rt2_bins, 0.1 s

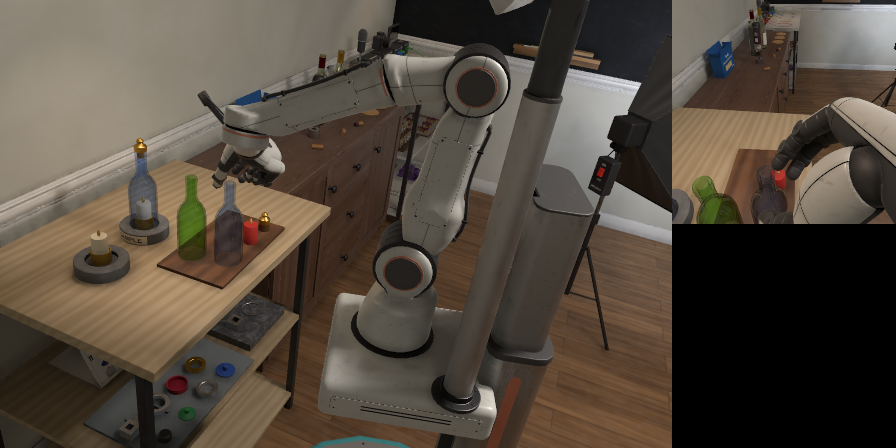R 467 -232 274, 50 -27 -83, -47 -88 0, 48, tips 21 32 176, 34 101 178, 9 101 178, -14 57 94, -30 56 85. Base. Camera 154 960 864, 4 -87 -49, -99 -11 11

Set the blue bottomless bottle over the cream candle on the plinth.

0 125 122 126 129 127 127 165 128 128 128 128 128 128 128 128 128 128 128 128 128 128 128 128 128 128
